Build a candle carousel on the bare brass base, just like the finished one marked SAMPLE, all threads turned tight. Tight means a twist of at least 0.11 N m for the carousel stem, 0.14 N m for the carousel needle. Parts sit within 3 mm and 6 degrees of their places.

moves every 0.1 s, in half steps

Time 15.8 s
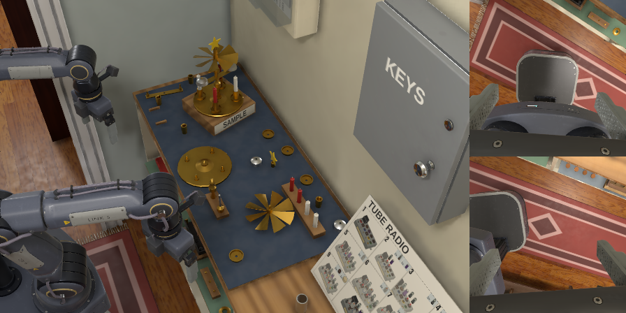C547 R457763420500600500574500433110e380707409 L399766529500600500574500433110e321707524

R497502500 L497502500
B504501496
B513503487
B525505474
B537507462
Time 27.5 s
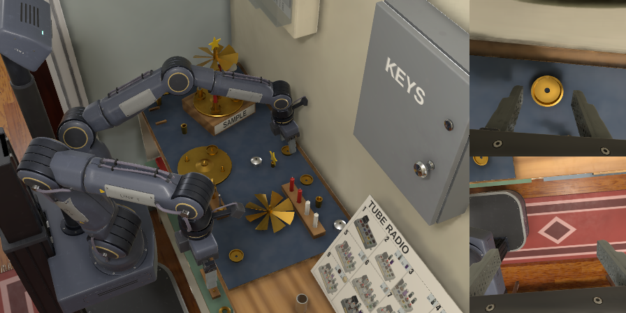C547 R473763420500600500540500408110e397707442 L534834579515599506540500408055e450754571

L497502500501500499500
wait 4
L496502501
hold
hold
hold
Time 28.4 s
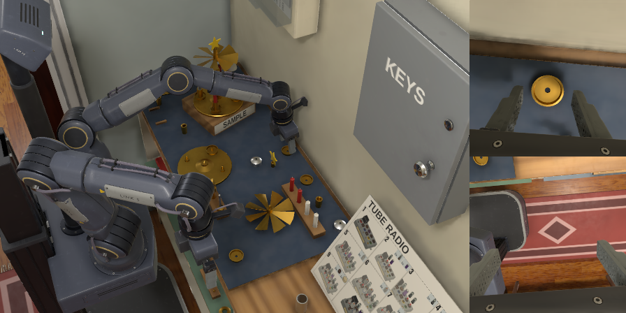C547 R473763420500600500540500408110e397707442 L534835579516599507540500408055e450754571

L497514500
L497528500
L497532503
L497524503
L497512500
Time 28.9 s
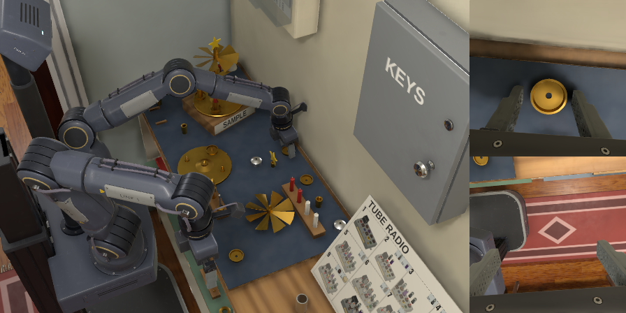C547 R473763420500600500540500408110e397707442 L533841579516599507540500408055e451757571

hold
hold
L497502500
L497502500499500499478
hold
hold
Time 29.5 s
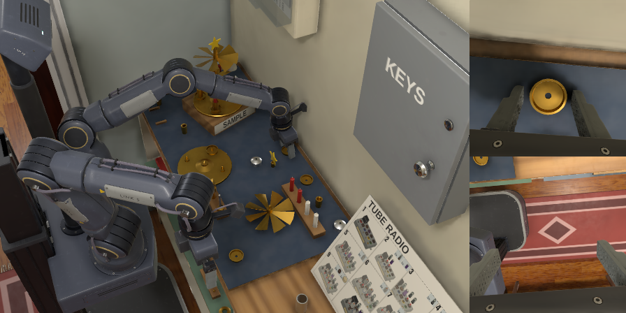C547 R473763420500600500540500408110e397707442 L533841579516598506540499408047e451756572

hold
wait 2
L499498501
L499486501500500500490
L497472500
L489470500
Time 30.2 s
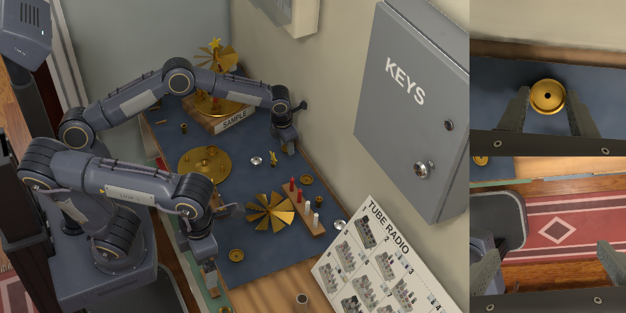C547 R473763420500600500540500408110e397707442 L534839579516598506540500408041e450755572

L476476502
L456482505e469450518
L435484507
L417486509
L403488506
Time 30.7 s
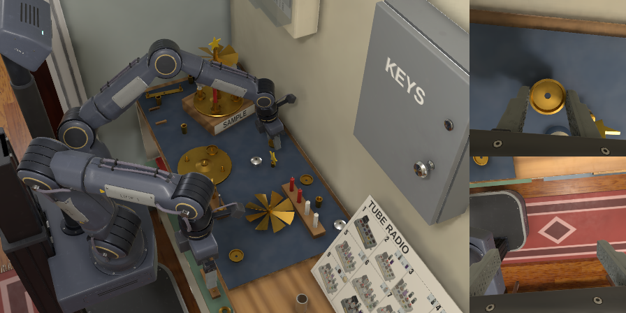C547 R473763420500600500540500408110e397707442 L520832580517598507540499408041e440740576

L399490495
L398488482
L405488464
L411490448
L424492438
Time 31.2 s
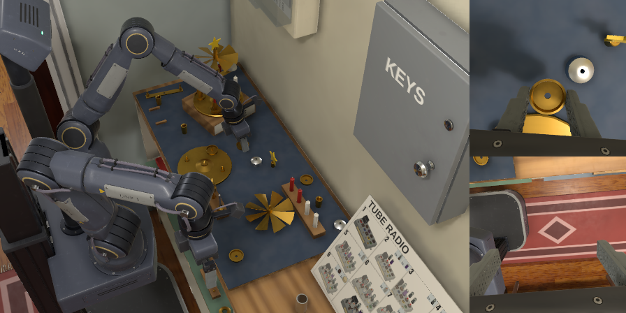C547 R472763420500600500540500408110e397707442 L494829573517598506540499408041e424723574

L435494435
L447498440
L457504453
L468510467
L480514478
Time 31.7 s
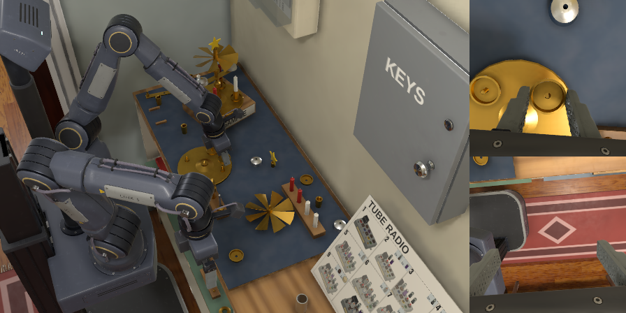C547 R473763420500600500540500408110e397707442 L481829559516598507540500408041e418716567

L488512489
hold
hold
hold
L499512499
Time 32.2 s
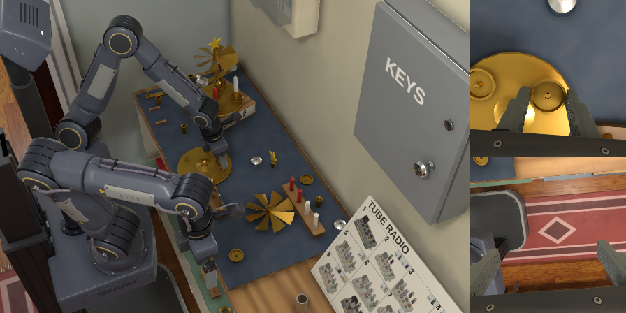C547 R473763420500600500540500408110e397707442 L479830557516598506540499408041e418716566

L499522499
L497526500501500501500
L497526500
L499520499
L497516500
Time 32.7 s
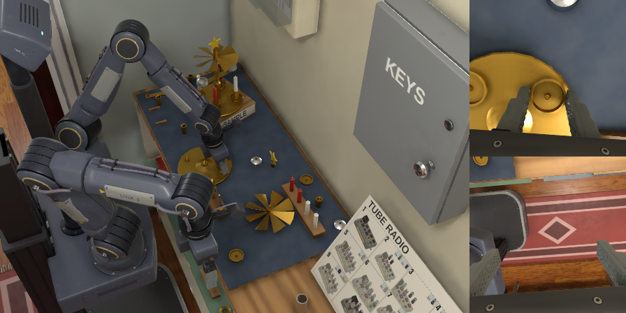C547 R473763420500600500540500408110e397707442 L479836557515599507540500408041e422719564

L497510500
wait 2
R497500500500500500460 L499502501500500500511
R497500500500500500460
R499502501500500500460
hold
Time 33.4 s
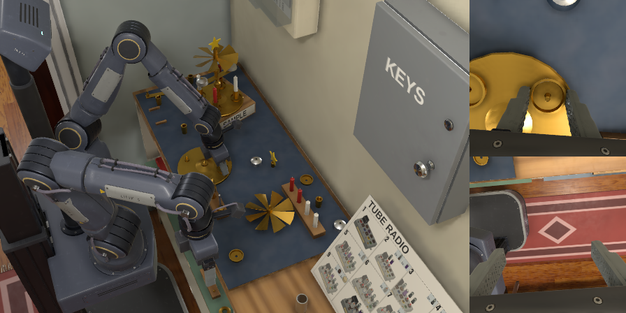C547 R473763420500600500540500408090e398707442 L479837557515599507540500408045e423720564

R497502500500500500460
R496502501500500500472
hold
R497500500
hold
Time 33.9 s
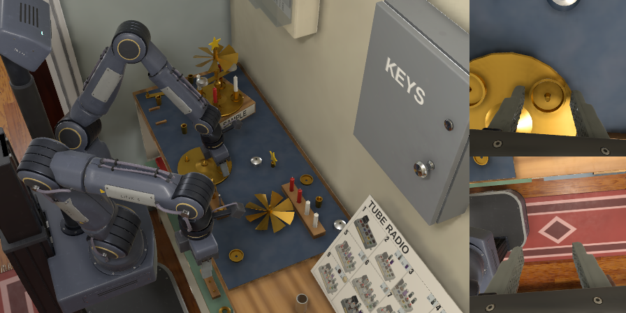C547 R473763420500600500540500408055e398707442 L479837557515599507540500408052e423720564

hold
R497502503 L497498500
R500508511 L497484500500502500500
R503516523 L497470500500504500500
R506532534 L493470504500506500500
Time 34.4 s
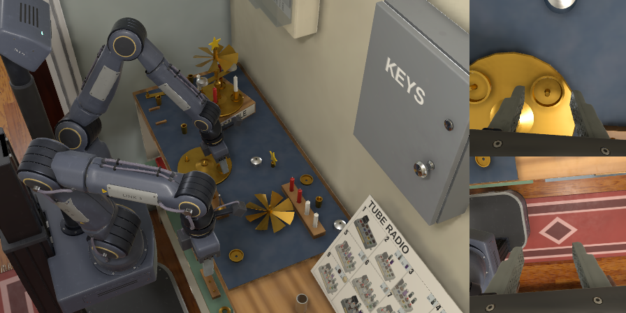C547 R474766423500600500540500408055e398707442 L479833557515599507538500407052e421718565

R509548545 L485478513499506501500
R514566555 L469482526499510501500
R515574562 L454482539499514501500
R515580568 L436480552499518504500
R517582569 L425478564499520507500
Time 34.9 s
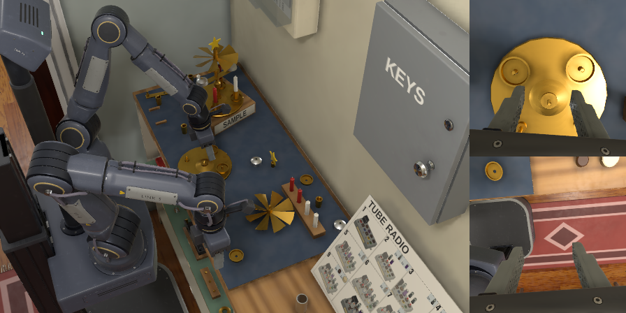C547 R478783438499600500540500408055e402706439 L469827566514599504527500404052e409714574

R517580566 L421478568499522507500
R518582565 L418480568499524507500
R517582563 L418482568500524506500
R517584566 L415482571500524506500
R517582566 L416482569499522507500
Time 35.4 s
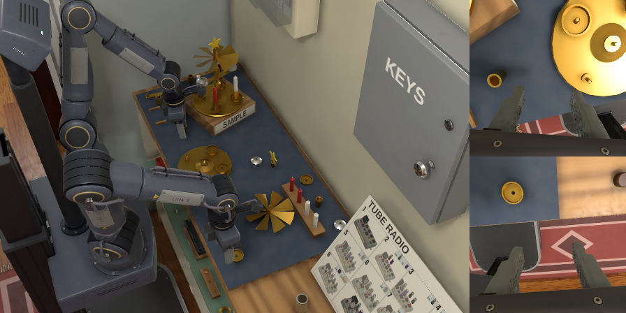C547 R483807457499600500540500408055e420707434 L445821587509600500503500400052e386710584

R518582565 L418480568499522507500
R518582562 L416480569502524507500
R515578556 L418482571502524507500
R514570549 L418484571502524507500
R512560539 L422486566503522506500
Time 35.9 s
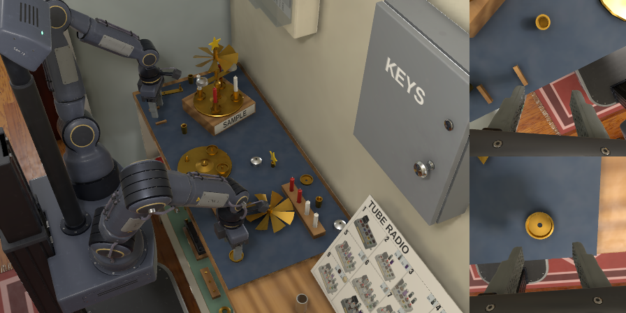C547 R488828473499600500540500408055e447714433 L423815606503600499481500402052e368708581

R508546527 L430488558503520506500
R503536517e534516505 L440490551501516504500
R502520507e516508498 L455496538500510503500
R499508501e499500499 L471502525501504501500
Re493498499 L483504514
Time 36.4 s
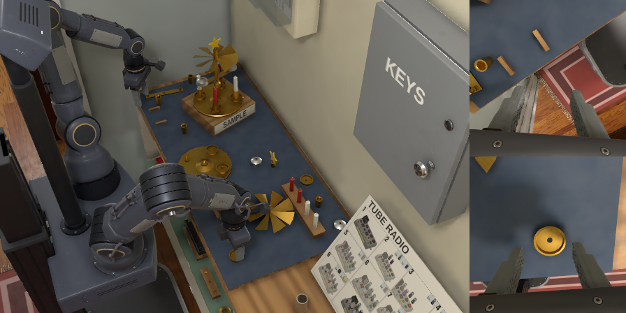C547 R489834476500600500540500408055e457719435 L411814617500600500471500404052e362708578

hold
hold
hold
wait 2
R499502499 L500502497
hold
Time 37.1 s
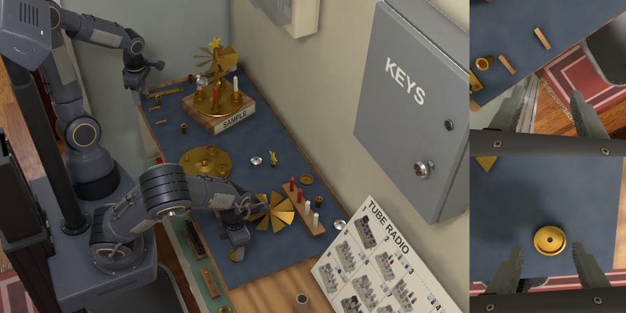C547 R489834476500600500540500408055e457719435 L411814617500600500471500404052e362708579

L500502497
hold
hold
R501522499
R503538497499500499500
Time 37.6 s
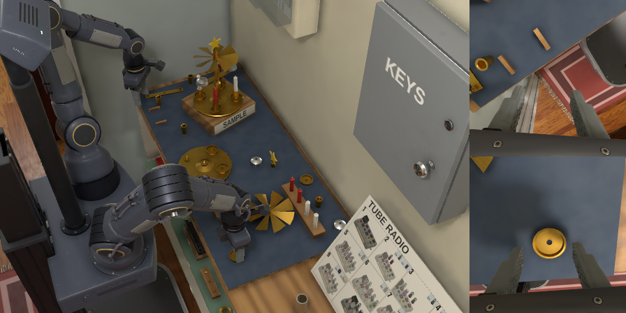C547 R489836476500600500540500408055e458720435 L411814617500600500471500404052e362708579

R503538497
R501528499
R499518499
R499506499
hold
hold
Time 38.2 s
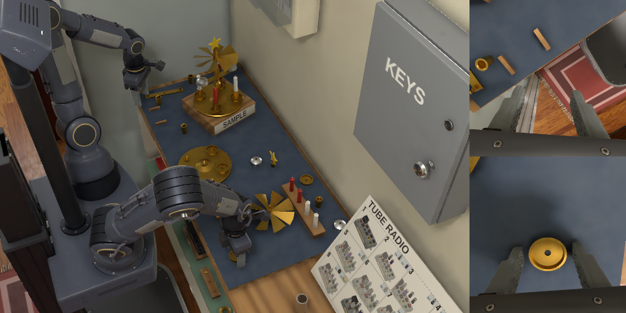C547 R490842476500600500540500408055e463722436 L411814617500600500471500404052e362708579

R499502499500500500478
hold
hold
hold
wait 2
R499500501500500500492
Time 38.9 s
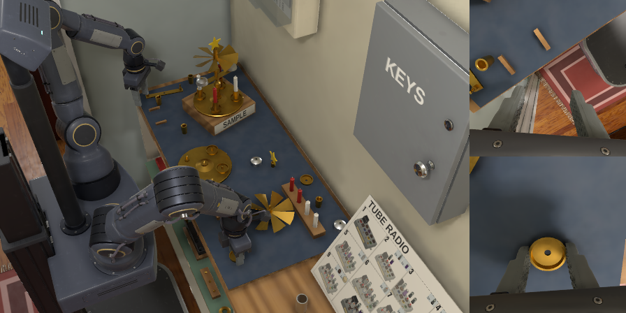C547 R490842476500600500540500408039e463723436 L411814617500600500471500404052e362708579

R500486500
R497472500
R490472507
R481480517
R464486535
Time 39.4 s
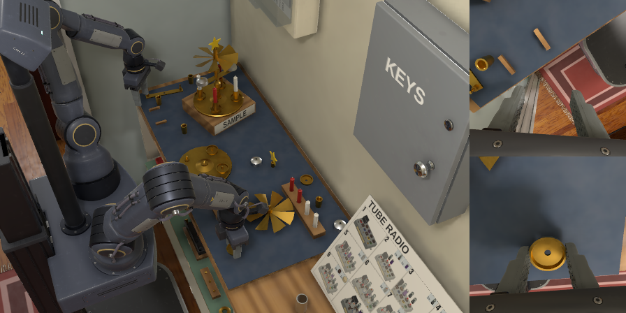C547 R487835479500600500540500408039e458719436 L411814617500600500471500404052e362708579

R449490550
R436492563
R425494575
R425494583
R432496587e516500552
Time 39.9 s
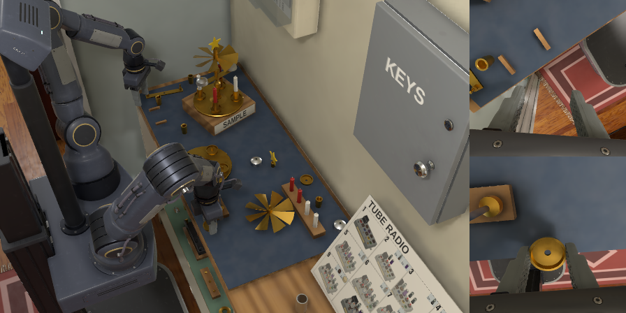C547 R469833498500600499540499408039e459717446 L411814617500600500471500404052e362708579

R442496592e524506559
R451496600e524510570
R465496602e520514575
R475496607e517518577
R485496602e514520575
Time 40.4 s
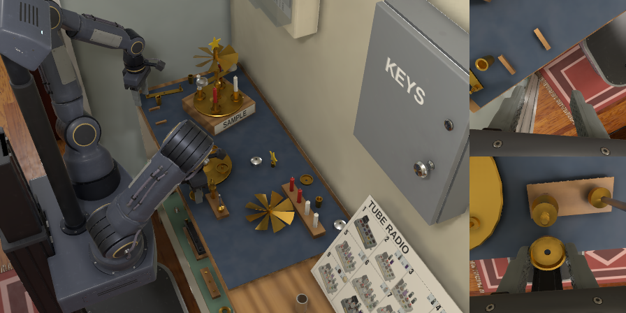C547 R459831527500600499540499408039e466721467 L411814617500600500471500404052e362708579

R490496599501500499500e511522572
R494498584e507522559 L499502499
R496502571
R497506550
R498508534
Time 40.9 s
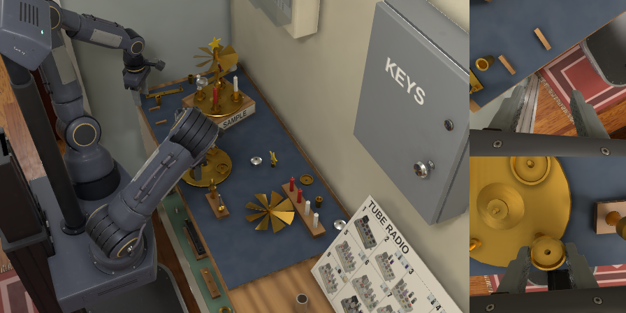C547 R458831547500600499540499408039e468727484 L411814617500600500471500404052e362708578

R499506516
R500502503
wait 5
R500502497
hold
hold
hold
R497512497
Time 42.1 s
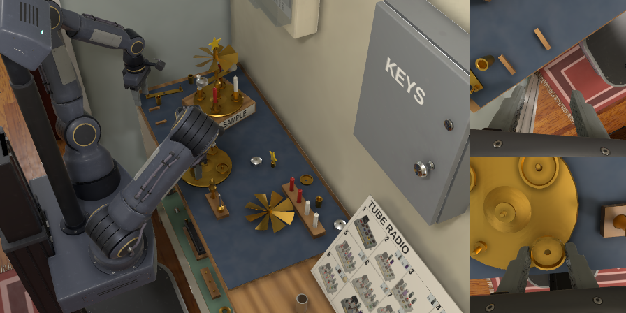C547 R458832548501600499540499408039e468728486 L411814617500600500471500404052e362708579

R497522497
R499524499499500499500
R500522500
R499520499
R499516499
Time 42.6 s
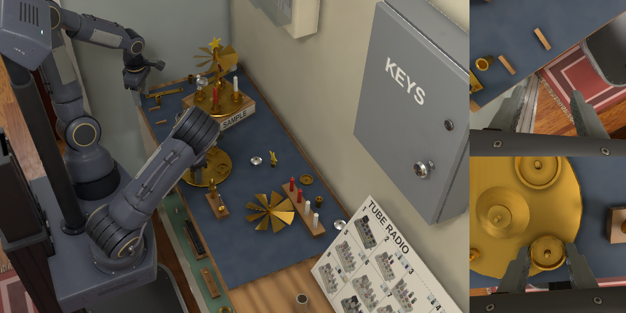C547 R458837548501600499540498408039e469730489 L411814617500600500471500404052e362708579

R500510497
hold
hold
R500504497500500500516
hold
hold
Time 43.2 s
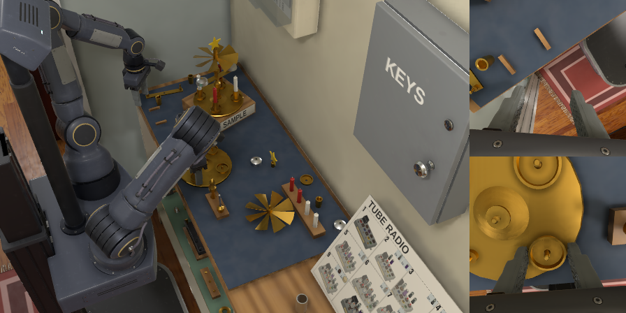C547 R458838548501600498540498408052e469731490 L411814617500600500471500404052e362708579

hold
R499502499
hold
R499492499
R499476499
R501468499
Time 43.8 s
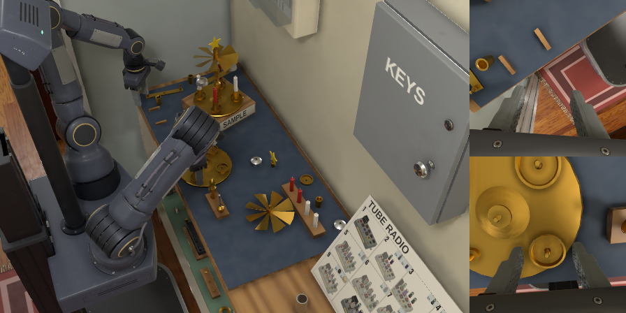C547 R458836548501600499540498408055e469730489 L411814617500600500471500404052e362708579

R508472497
R523480497
R540482496
R561482497e518504470
R582480496e525510468
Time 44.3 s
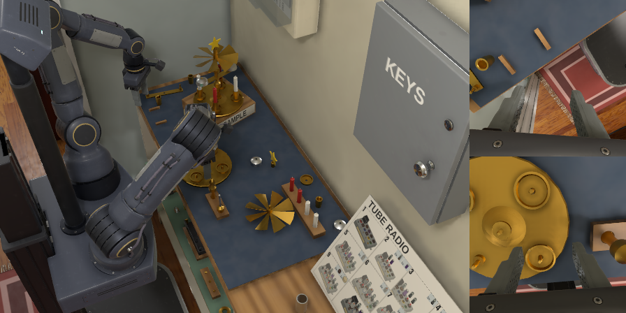C547 R467829548501600499540498408055e470729483 L411814617500600500471500404052e362708579

R596478495
R600480497
R600482497
R602480495501500501500
R602480495
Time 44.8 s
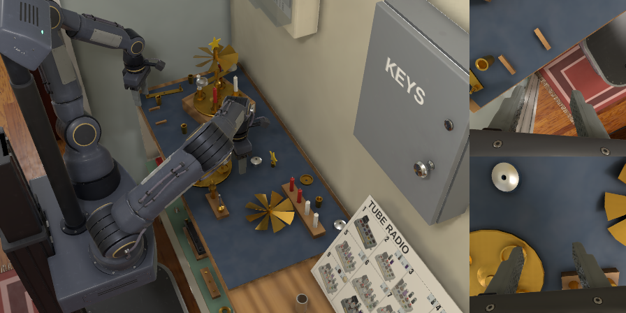C547 R495823547500600499540499408055e477734478 L411814617500600500471500404052e362708579

R602482495
R603482497e524536507
R600484497e524540512
R603490497e523546522
R603502497
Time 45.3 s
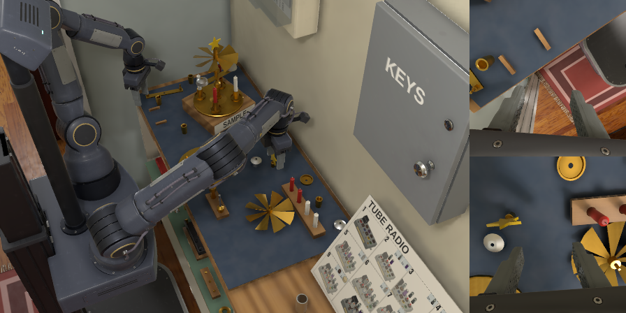C547 R523818547499600499540500408055e484745481 L411814617500600500471500404052e362708578

R600518497
R586536497
R569550497501502499500
R544560498
R523558497
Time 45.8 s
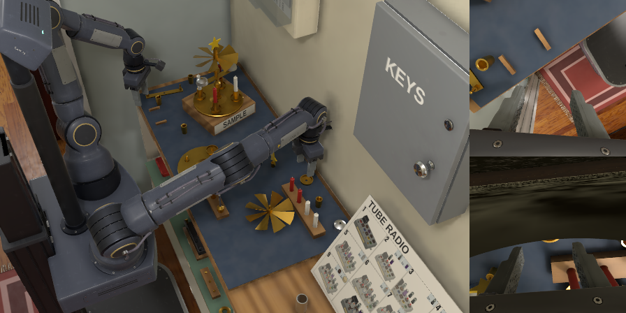C547 R544826546499600500539500408055e489764492 L411814617500600500471500404052e362708578

R510548498
R503530500
R497514500
hold
R499500499
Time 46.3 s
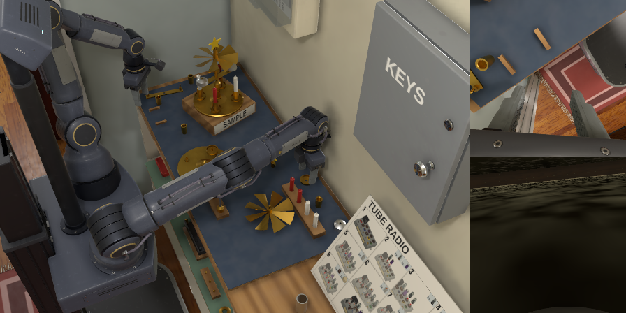C547 R546835546500600500539500408055e490768493 L411814617500600500471500404052e362708578

hold
hold
hold
R497516497500498500500
R497530497
R497532497
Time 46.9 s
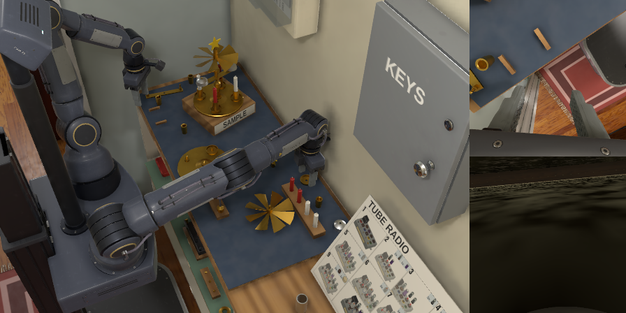C547 R546839546500600499540500408055e490769493 L411814617500600500471500404052e362708578

R499526499
R499514499
hold
hold
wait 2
R499500499501500501478
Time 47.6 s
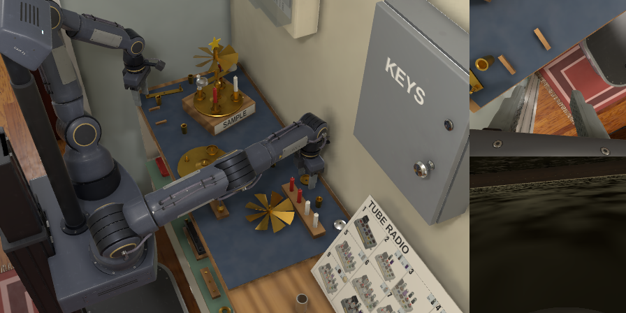C547 R546841546500600500540500408055e490771493 L411814617500600500471500404052e362708578

hold
hold
hold
hold
hold
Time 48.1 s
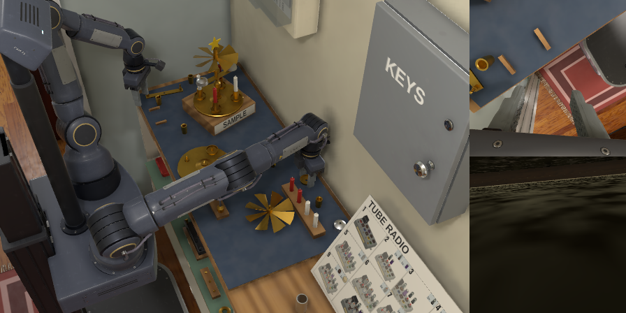C547 R546841546499600500540500408040e490771493 L411814617500600500471500404052e362708578

R497490497
R497472497
R499452499501500499490
R499436499
R487436499
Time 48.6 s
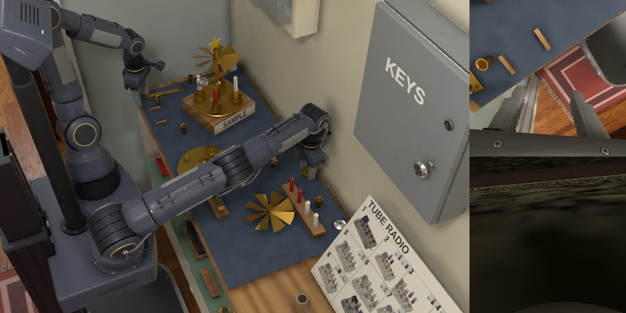C547 R546832546500600500540501408040e489766492 L411814617500600500471500404052e362708578

R468444505
R442458511e490442479
R417472517e485436472
R400486520e481438473
R390496522499500501500e478446482
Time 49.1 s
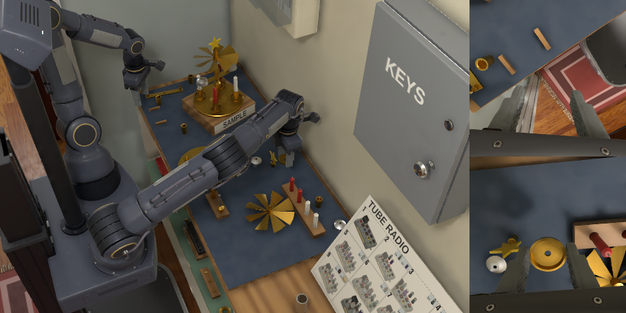C547 R526821551500600500540500408040e485750486 L411814617500600500471500404052e362708578

R392502523
R392506523
R393510522
R393510522
R394510523
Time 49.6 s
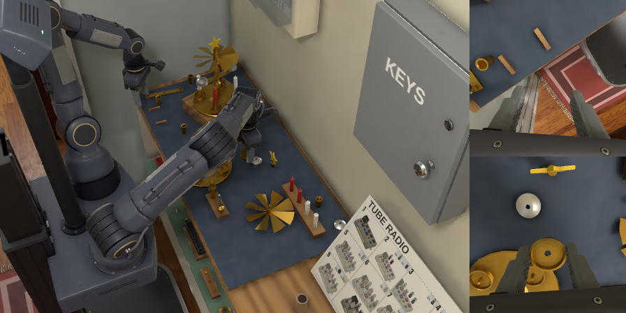C547 R496823558500600500540500408040e478739486 L411814617500600500471500404052e362708578

R392510523e475478517
R393512522e476484522
R396512522e471484527
R396512522e469484532
R399512522e468488533
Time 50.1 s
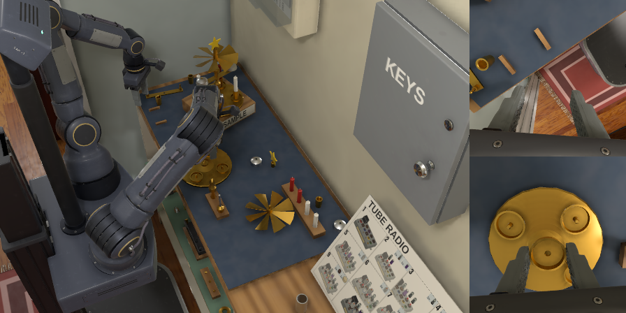C547 R467826565499600500540500408040e471735494 L411814617500600500471500404052e362708578

R407514519e470492534
R422516514e474496530
R441516510500500500500e479498524
R458518506
R475516503
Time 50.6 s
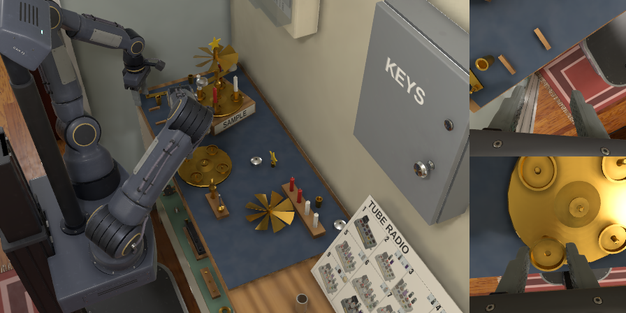C547 R450831569500600499540499408040e464734502 L411814617500600500471500404052e362708579

R490508502
hold
R500500497
hold
R500506497
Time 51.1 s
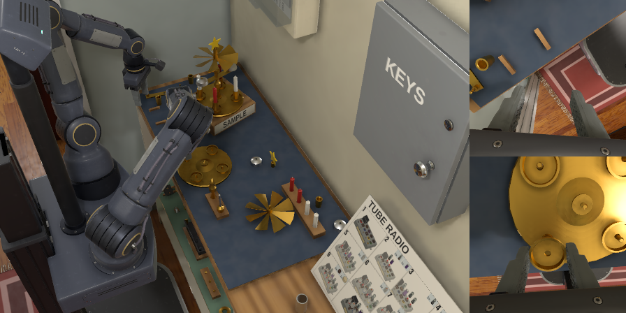C547 R449831569499600499540500408040e464734503 L411814617500600500471500404052e362708578

R500518497
R500524497
R500524497
R499522499
R499520499
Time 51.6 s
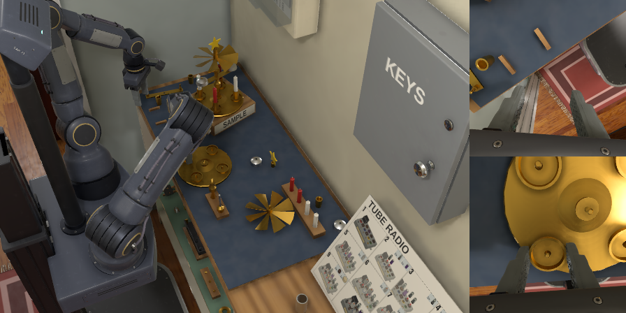C547 R449837569499600499540500408040e464737505 L411814617500600500471500404052e362708578

R500514497
hold
hold
R500502497500500500511 L500502497500500500482
hold
hold
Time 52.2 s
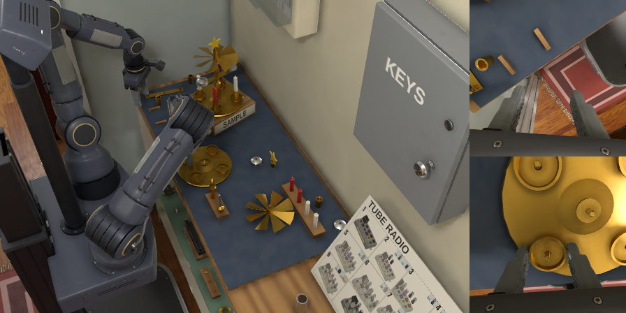C547 R449838569499600499540500408050e465737506 L411814617500600500471500404052e362708579

hold
hold
hold
R497498497 L500500497
R497484497500496500500 L510500493500496500500
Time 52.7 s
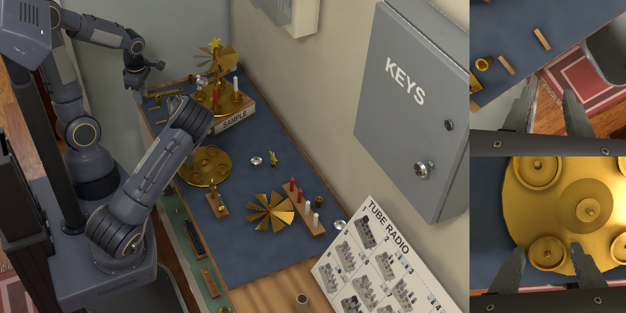C547 R449838569499600499540500408051e465737505 L411814617500600500472500404034e362708579

R500470497500494500500 L522500488500490500500
R500470492501492499500 L539508482500482500500
R501474482501490499500 L555520478500474500500
R504480462500484500500 L567528473500470500500
R507480440500476500500e519476443 L576534470500466500500
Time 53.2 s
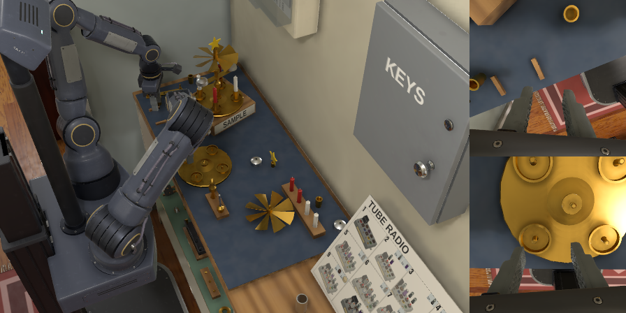C547 R450831565500600500549500413051e465732499 L423817612500600500490500400034e371709583

R509482422500470500500 L577536469500466500500
R511482411500466500500 L574538469500466500500
R510484406500464500500 L563536475501470499500
R511484402500462500500 L552536478501474499500
R515484404499464501500 L536532482500484500500
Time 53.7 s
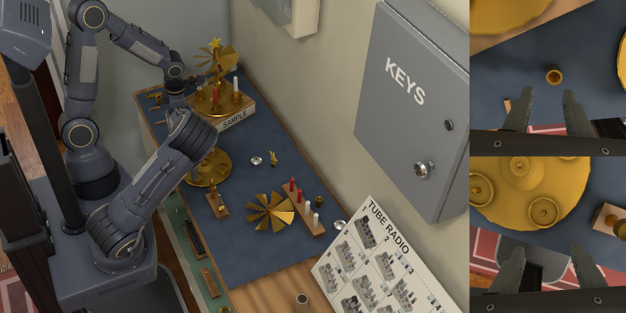C547 R453825539500600500576500435051e468724478 L443828605499600500521500402034e391713589

R520486405499464501500 L524528490499492499500
R522486408500464500500e490482401 L511516494
R528486408500464500500e481484398
R534486413499464499500e470484404
R538484414499464499500
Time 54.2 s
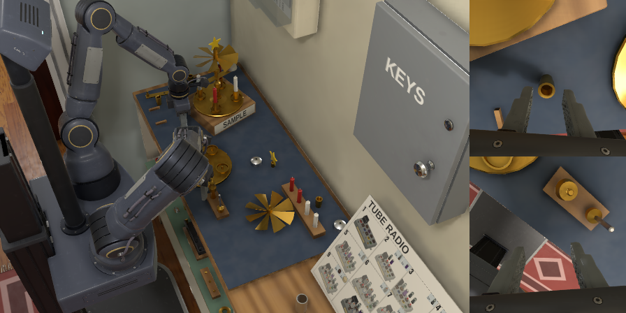C547 R461820514500600500594500465051e464719451 L445831604500600499523499403034e396715589

R544484417499464501500
R549486420499464501500
R555488423500462500500
R557486427500462500500
R558486428499464499500
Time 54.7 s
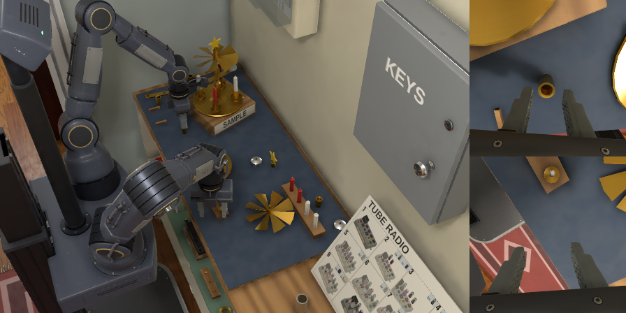C547 R474816494499600500600501496051e450716433 L445831604500600499523499403034e396715589

R557488430499464499500
R553490434499466499500
R544494445500472500500
R535500458500484500500
R522504471500494497500
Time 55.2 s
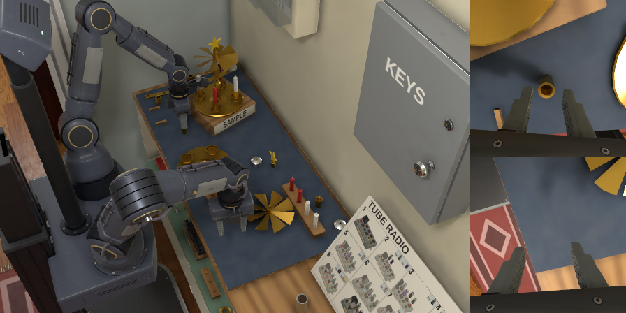C547 R488814477499600500597501523051e444715428 L445831604500600499523500403034e396715589

R512504484500498497500
hold
hold
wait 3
R496502501
hold
